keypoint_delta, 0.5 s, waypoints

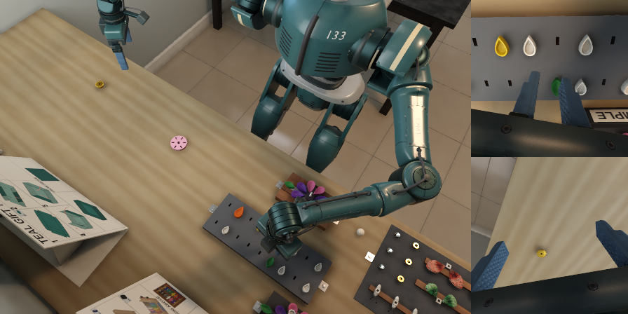R -329 745 795, -1 100 -1, 7 -1 -100, 110. L 109 893 241, 0 100 0, 65 0 -76, 26. Base. Camera 962, 1 87 50, 100 -1 0

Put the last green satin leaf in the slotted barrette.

R500500500 L491515466506499506491499490 B500500500
